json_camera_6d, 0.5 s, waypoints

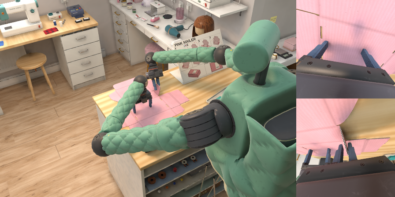R 62 -70 1998, 20 98 7, 87 -21 44, 15. L -36 64 1891, 4 78 63, 88 -33 35, 105. Base. Camera 1251, -4 -78 -63
{"right": {"position": [0.062, -0.070, 1.998], "rotation": [-0.447, 0.023, 0.894, 0.873, -0.210, 0.441], "gripper": 0.015}, "left": {"position": [-0.036, 0.064, 1.891], "rotation": [-0.481, -0.535, 0.695, 0.876, -0.332, 0.350], "gripper": 0.105}, "base": [0.000, 0.000, 0.000]}

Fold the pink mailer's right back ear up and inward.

{"right": {"position": [0.062, -0.069, 1.998], "rotation": [-0.442, 0.030, 0.897, 0.872, -0.221, 0.437], "gripper": 0.003}, "left": {"position": [-0.035, 0.071, 1.896], "rotation": [-0.478, -0.535, 0.697, 0.877, -0.331, 0.348], "gripper": 0.105}, "base": [0.000, 0.000, 0.000]}
